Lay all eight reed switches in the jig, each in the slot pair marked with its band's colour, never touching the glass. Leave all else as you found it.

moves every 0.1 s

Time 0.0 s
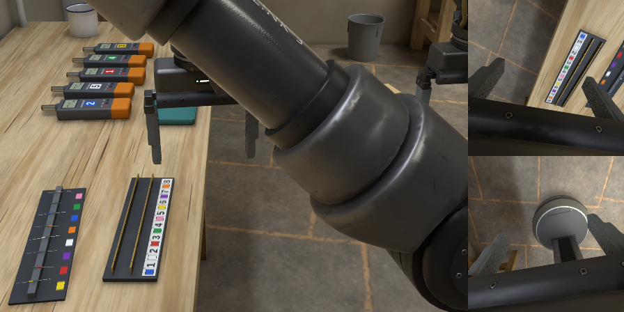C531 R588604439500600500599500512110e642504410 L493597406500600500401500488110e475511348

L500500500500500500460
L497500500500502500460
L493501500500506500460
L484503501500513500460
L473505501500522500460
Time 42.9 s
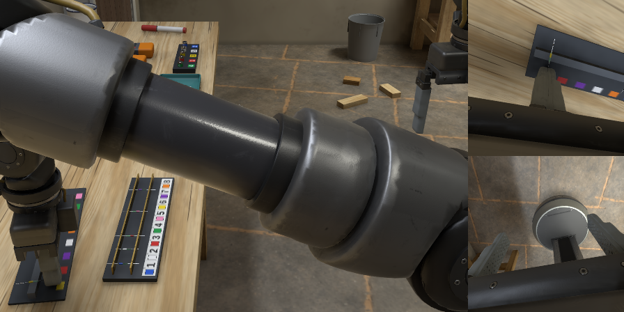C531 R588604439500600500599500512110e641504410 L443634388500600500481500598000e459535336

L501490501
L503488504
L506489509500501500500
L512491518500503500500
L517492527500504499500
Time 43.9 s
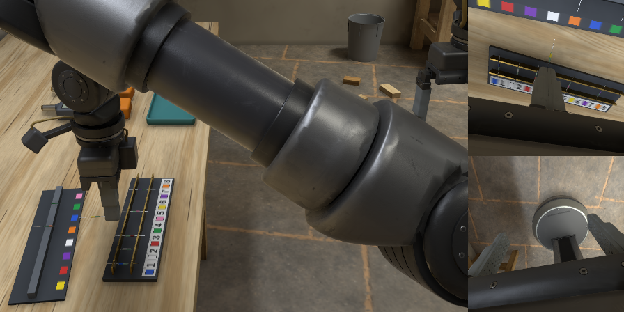C531 R588604439500600500599500512110e641504410 L460627415502600499495501600000e465527358

L528500543501506498500
L525502538501505499500
L521503532501505499500
L514505522
L508507513
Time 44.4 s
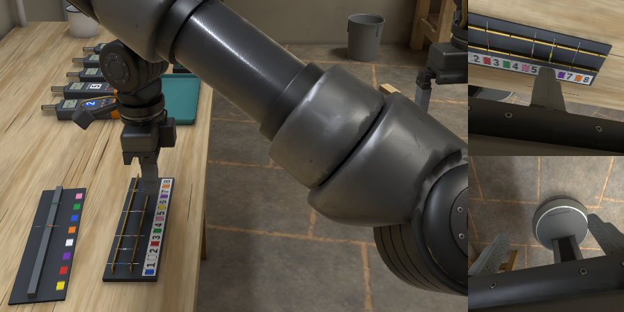C531 R588604439500600500599500512110e641504410 L471629432504600500502500600000e472527376

L503507506501501500500
L501506501
L500503500
hold
L500500500
hold
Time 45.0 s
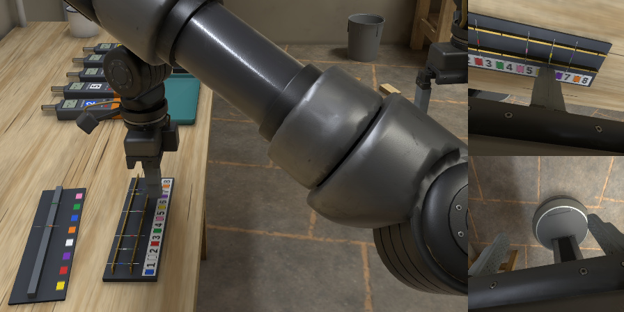C531 R588604439500600500599500512110e641504410 L472631433504600500503500600000e473528378

hold
L500502499
L500503499
L500503500
L500503500
L500503500
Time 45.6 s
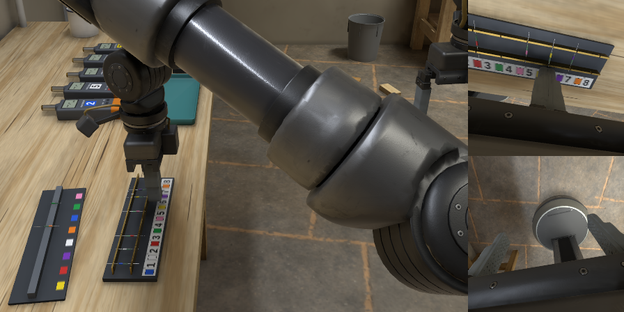C531 R588604439500600500599500512110e641504410 L472632433504600500503500600000e472529378

L501502500
hold
hold
hold
L500501500
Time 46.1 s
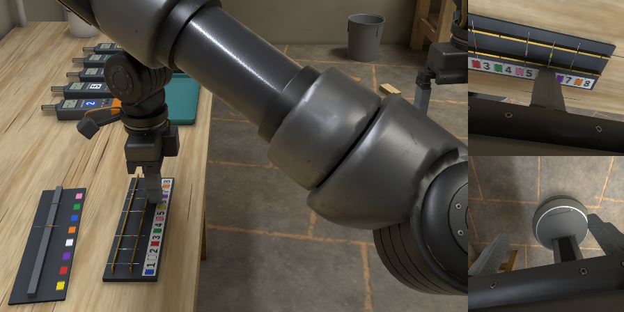C531 R588604439500600500599500512110e641504410 L472633432504600500503500600000e472529378

L500502500500500500514
hold
hold
L500500500
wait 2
L500494500
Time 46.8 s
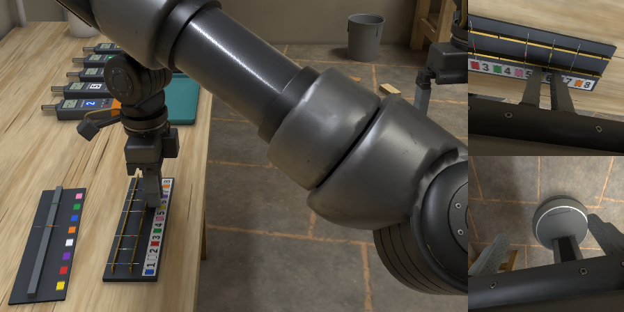C531 R588604439500600500599500512110e641504410 L472634433504600500503500600014e472530378

L499488500
L495485499
L489487498
L477489499500499501500
L466492499
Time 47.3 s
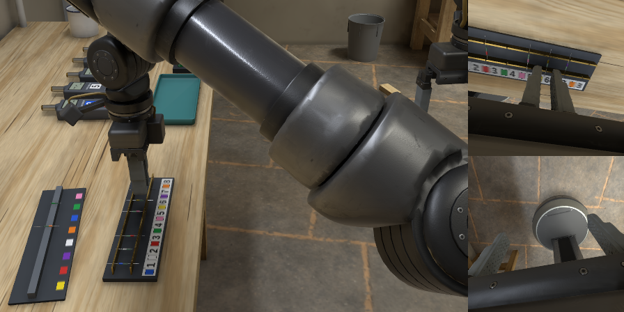C531 R588604439500600500599500512110e641504410 L465627432503600501502499600014e473527376

L455495498500499502500
L449498497499499502500
L452501497499499502500
L460504498500499502500
L472508498
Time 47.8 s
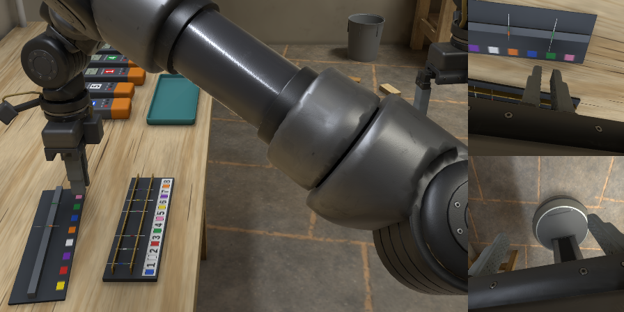C531 R588604439500600500599500512110e641504410 L441627431501600500501500600014e472531379

L483510499
L492508500
L498504500
L501501500
hold
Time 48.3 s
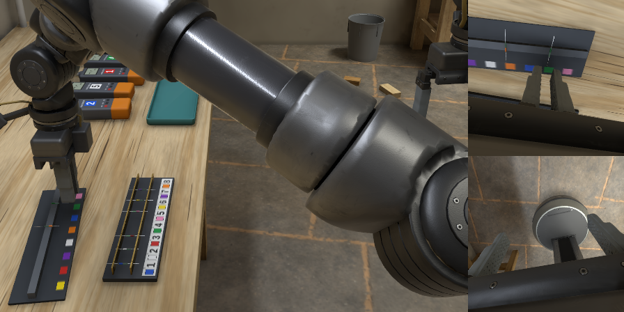C531 R588604439500600500599500512110e641504410 L438630431500600500501500600014e471534380

hold
hold
L500504500
L500508500
L500509499
L500508500
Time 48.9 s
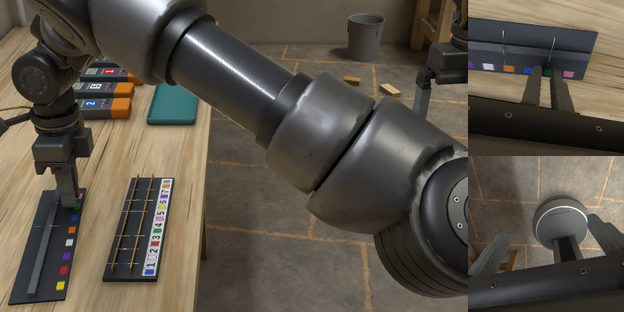C531 R588604439500600500599500512110e641504410 L438633431500600500501500600014e470536380

L500505500
L501502500
hold
hold
L500500500500499500486
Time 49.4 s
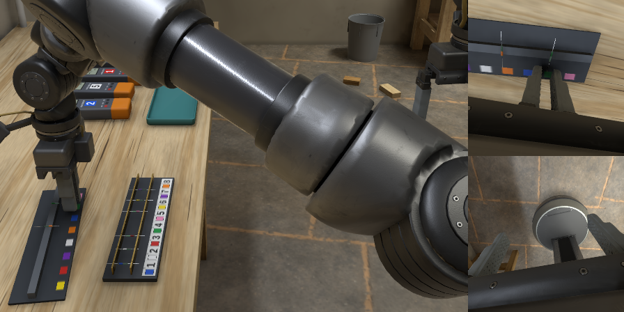C531 R588604439500600500599500512110e641504410 L438634431500600500501500600014e470537380

hold
L500500500500500500500
hold
hold
hold
L500494500
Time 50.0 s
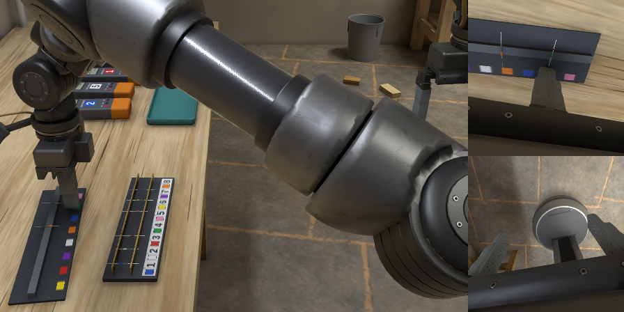C531 R588604439500600500599500512110e641504410 L438634431500600500500500600000e470537380

L501490499
L504488498
L509488496
L517489493
L526491490500499499500
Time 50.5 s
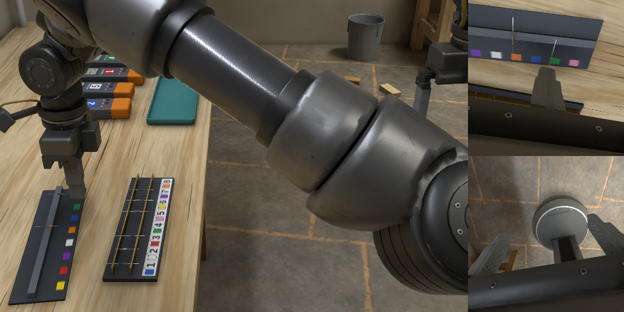C531 R588604439500600500599500512110e641504410 L443629429500600500500500600000e470532377

L534493487
L539494485500499499500
L541496484500500498500
L541499484499500498500
L536502486499499498500
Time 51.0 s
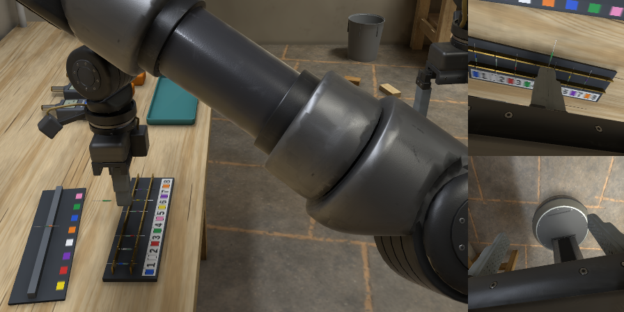C531 R588604439500600500599500512110e641504410 L464627421502600500499500600000e468526366

L530504488
L521506491
L513508495500500499500
L506508498
L502507499
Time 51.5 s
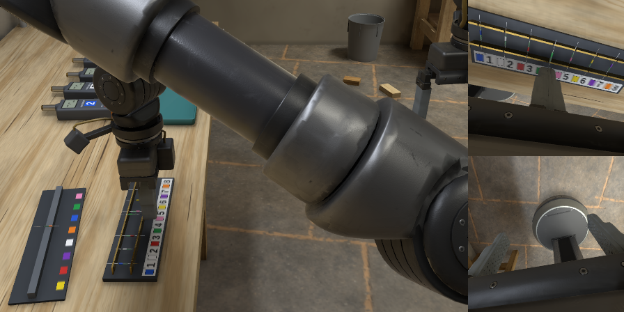C531 R588604439500600500599500512110e641504410 L472630418504600500498500600000e467527364

hold
L500502500
hold
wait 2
L501501500
L501502500
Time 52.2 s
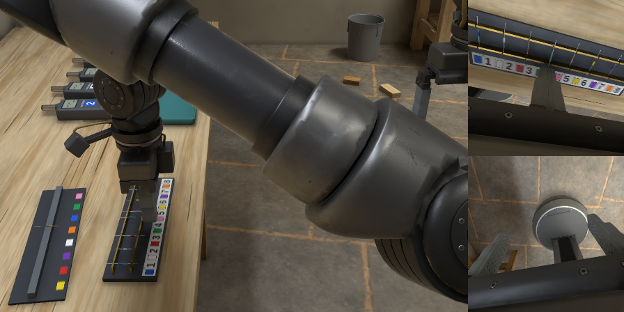C531 R588604439500600500599500512110e641504410 L472631418504600500498500600000e467528364

L500503500
L500503500
L500503500
L500502500
L500501500
